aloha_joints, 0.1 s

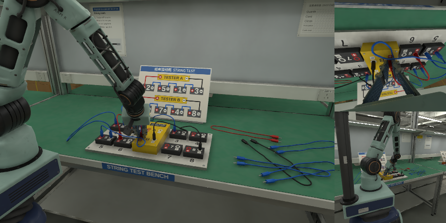R joints 76 23 25 129 52 31 -121, 394 -238 929, 53 21 -82, -38 93 0, 12. Torso joints 350. Base. Camera -314 -651 1357, 86 36 -37, 38 -92 -1
[1.332, 0.409, 0.438, 2.249, 0.903, 0.538, -2.120, 0.09, 0.350, 0.000, 0.000, 0.000]

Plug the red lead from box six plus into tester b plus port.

[1.338, 0.410, 0.440, 2.247, 0.906, 0.547, -2.124, 0.17, 0.351, 0.000, 0.000, 0.000]
